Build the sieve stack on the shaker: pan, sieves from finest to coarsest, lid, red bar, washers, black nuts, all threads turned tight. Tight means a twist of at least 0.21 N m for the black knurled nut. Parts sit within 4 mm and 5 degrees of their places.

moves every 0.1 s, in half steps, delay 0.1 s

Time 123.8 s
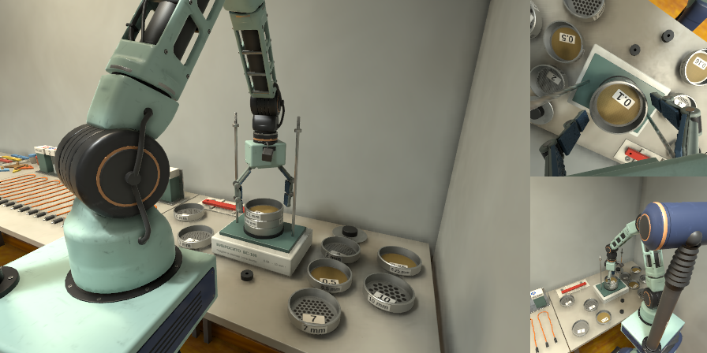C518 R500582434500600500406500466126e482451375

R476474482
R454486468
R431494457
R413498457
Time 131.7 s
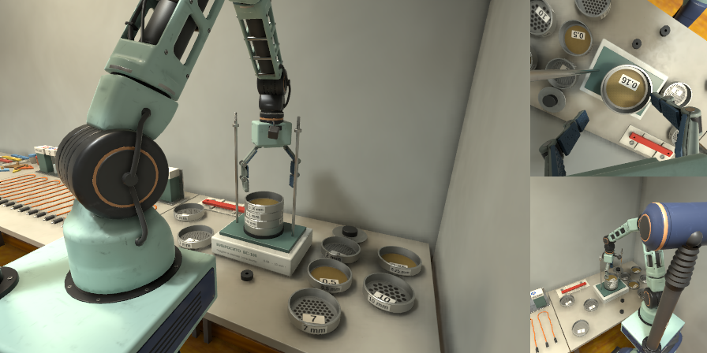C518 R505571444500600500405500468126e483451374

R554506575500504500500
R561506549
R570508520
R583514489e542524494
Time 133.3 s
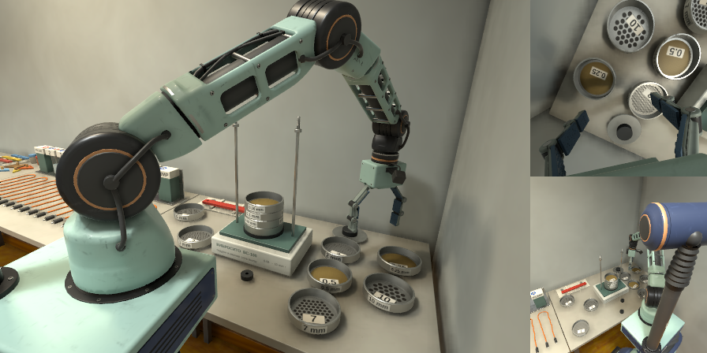C518 R578594427499600500406499466126e521483375

R573538457
R550540469
R527538484
R512526495
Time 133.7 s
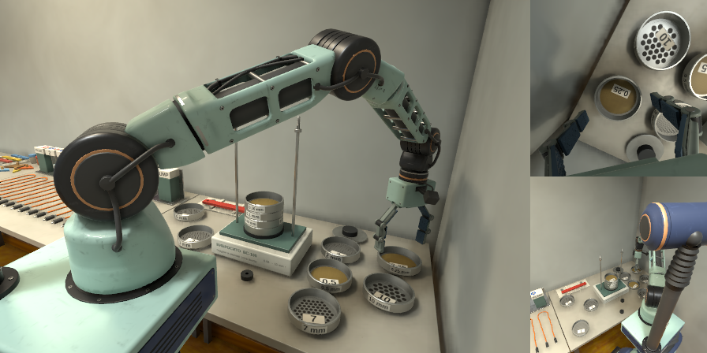C518 R592603419499600500406499466126e529494372

R504512498
R500504500
hold
hold
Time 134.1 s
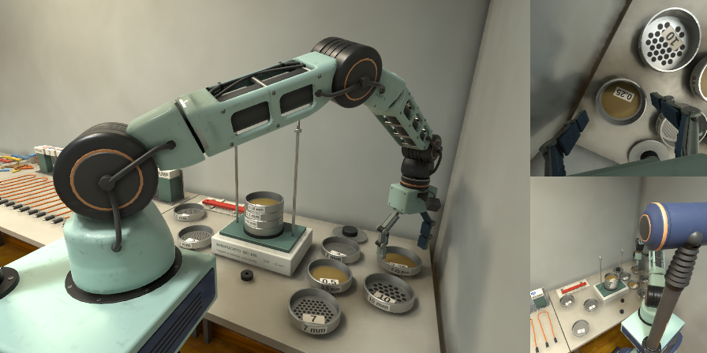C518 R593606419500600500406500466126e530497372

R496512499
R493526496
R494530495
R498524499
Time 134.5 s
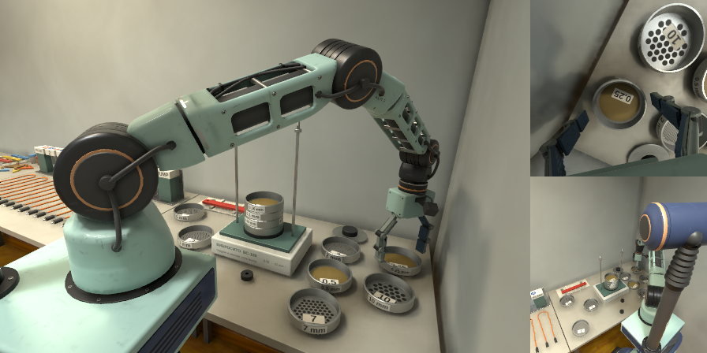C518 R592609419500600500406500466126e530498372

R500514500
R500506500
hold
R500500500500500500469
hold
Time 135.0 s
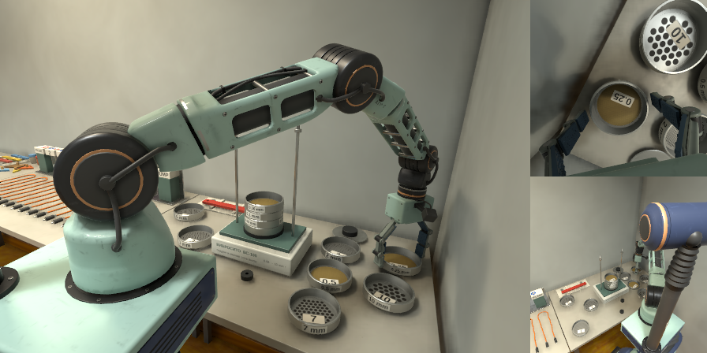C518 R592612418500600500406500466126e531499372

hold
hold
hold
hold
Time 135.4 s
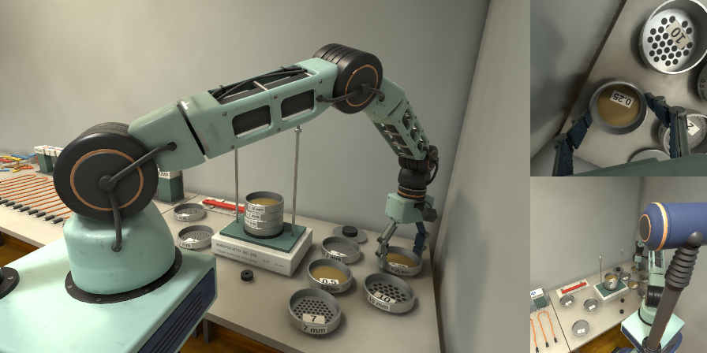C518 R591612418500600500406500466108e531499372

hold
hold
R500478500
R496458502
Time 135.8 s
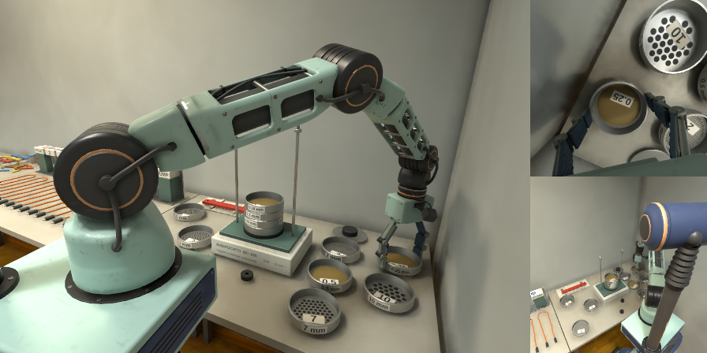C518 R591611418500600500406500466108e531499372

R478446505
R457446508
R439438513e469430490
R426432518
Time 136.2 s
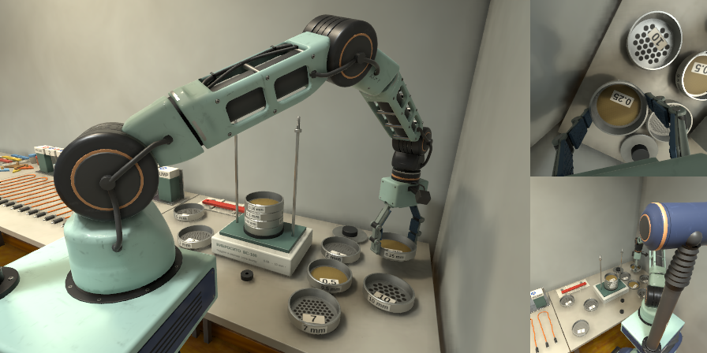C518 R585600420501600500406501466108e527489371

R421428522
R421428525500500503500
R423428529
R425428533
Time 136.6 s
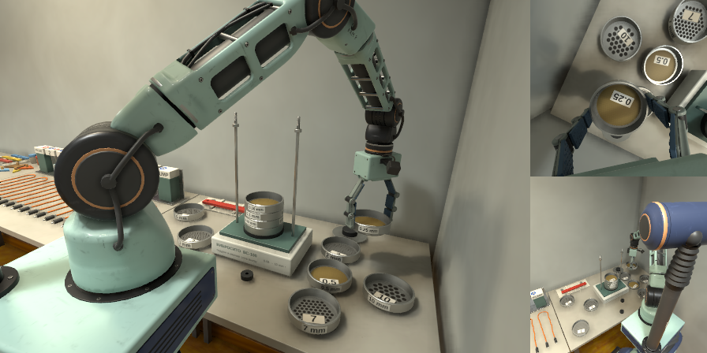C518 R568584424501600500406501466108e517473369

R432426542499496502500
R440424549
R440426554500496503500
R436432553
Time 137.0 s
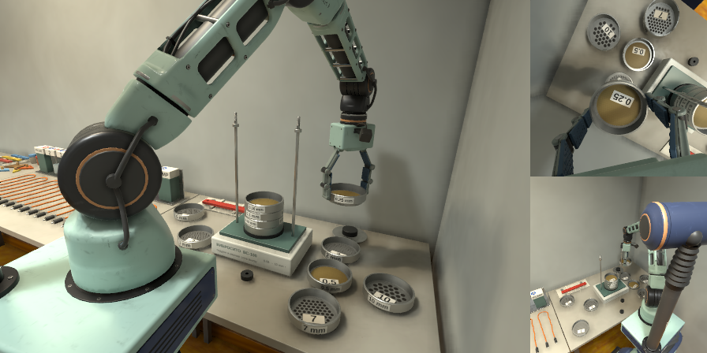C518 R553568434501600500407500464108e506463371

R424440546
R412448535500502500500
R403456525500504500500
R399466516500506500500
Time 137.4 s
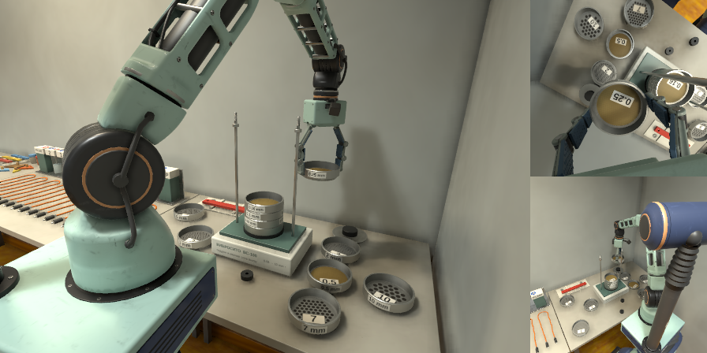C518 R535556443501600500407501464108e496457372

R397480507499506502500
R398494497500504503500
R408516484
R421536472
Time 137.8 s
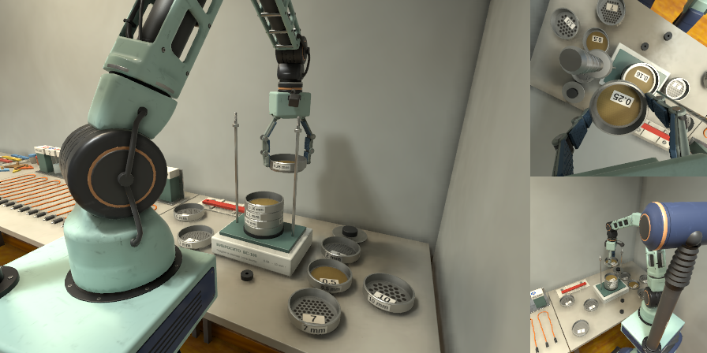C518 R513553444500600501405501468108e484449370

R439556464499498502500
R454566458
R475558468500498500500
R490542484500498500500
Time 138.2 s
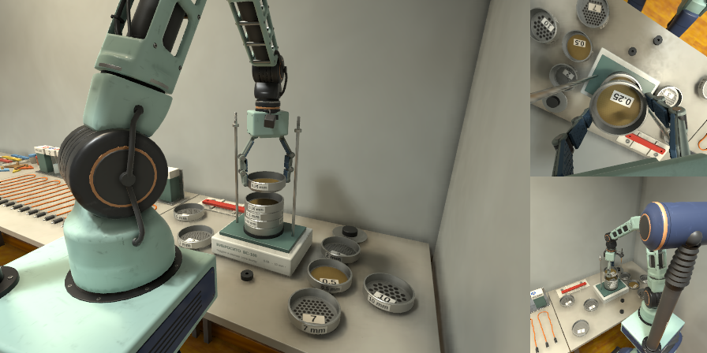C518 R500565435500600500406500467108e479446367

R498524493
hold
hold
hold
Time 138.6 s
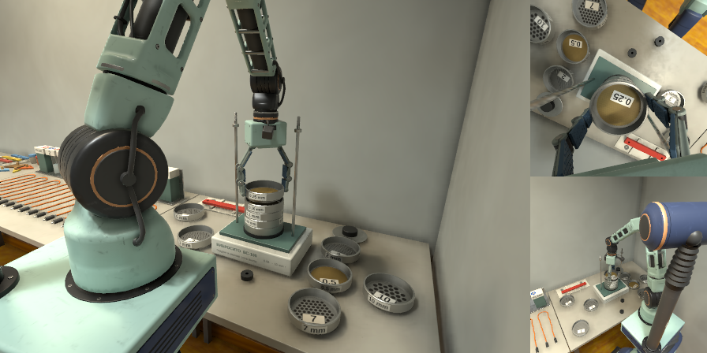C518 R500570434500600500406500466108e480447368

R500502500
R500506500
R500514500
R500518500e515508505
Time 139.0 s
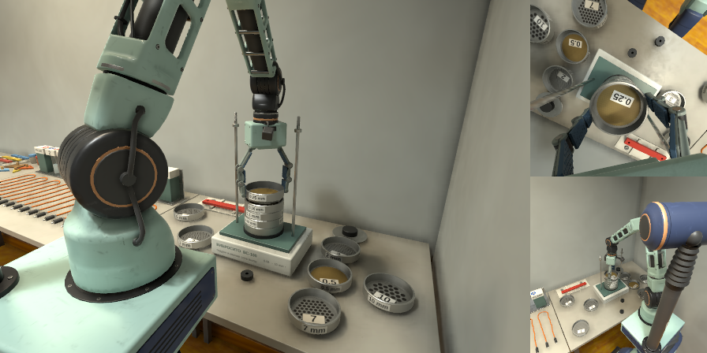C518 R500571434500600500406500466108e480447368

R500512500
hold
hold
R499502502500500500518
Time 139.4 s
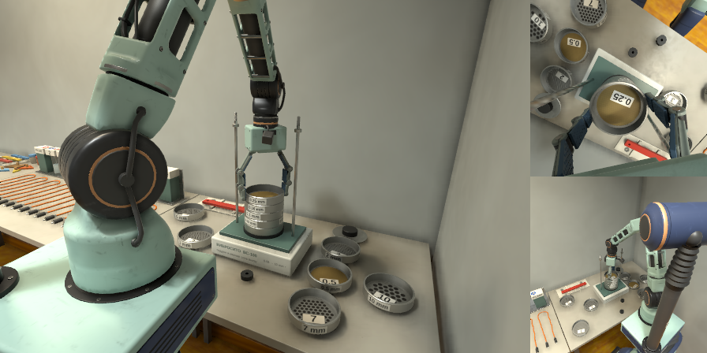C518 R500573434500600500406500466108e482448369

hold
R500500500
hold
R500496500
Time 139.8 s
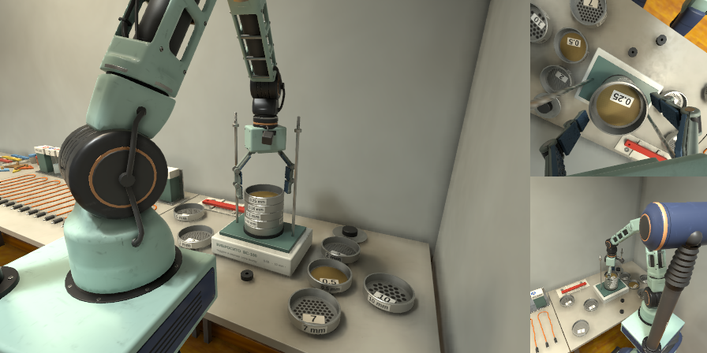C518 R500573434500600500406500466126e482448369

R500480500
R498464499
R489464488
R481474473
